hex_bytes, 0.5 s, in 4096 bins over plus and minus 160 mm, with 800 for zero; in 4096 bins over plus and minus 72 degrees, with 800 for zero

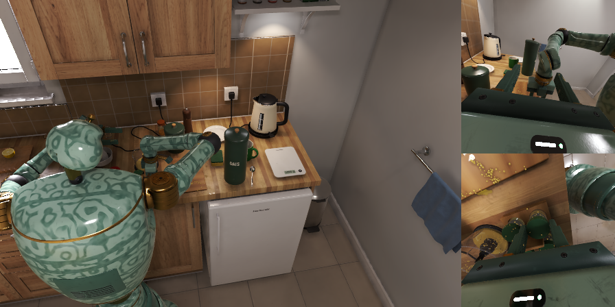R -338 1137 1088, -4 100 0, 9 1 -100, 43. L -473 917 1126, 100 -1 2, 2 -1 -100, 70. Base. Camera 1215, 2 67 74, 100 -2 0

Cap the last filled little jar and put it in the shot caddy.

7EA81188D8028357FEB248008008008008008005E3800800800
